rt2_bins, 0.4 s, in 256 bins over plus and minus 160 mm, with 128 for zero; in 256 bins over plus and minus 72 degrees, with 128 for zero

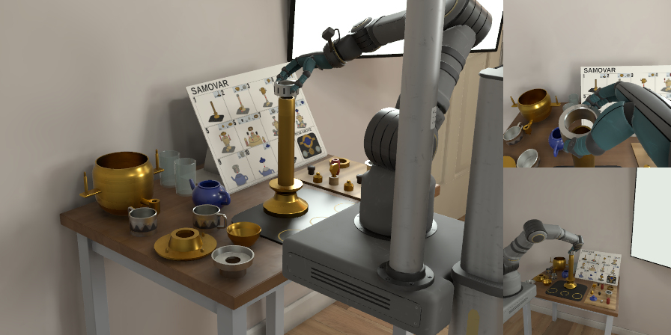R 493 -201 319, 25 68 -69, 94 -34 0, 50, tips 13 8 105, 20 71 106, 6 71 105. Base. Camera -587 1065 730, 64 -68 -35, -73 -68 -1

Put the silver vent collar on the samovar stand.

0 128 129 109 128 128 128 142 128 128 128 128 128 128 128 128 128 128 128 128
